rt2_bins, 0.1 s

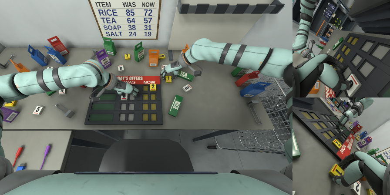R 498 -120 18, 0 -1 -100, 5 100 -1, 25, tips 13 20 104, 18 56 105, 3 57 105. L 387 81 35, 14 -4 -99, 3 100 -4, 38, tips 11 -14 104, 17 -65 105, 3 -65 105. Base. Head 0 54. Camera 138 0 503, 45 0 -89, 0 -100 0

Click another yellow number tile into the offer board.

0 125 130 137 128 128 128 224 128 128 128 128 128 128 128 128 128 128 130 136 129 128 130 72 128 130 128 128 128 128 128 128 128 128 128 128 128 128
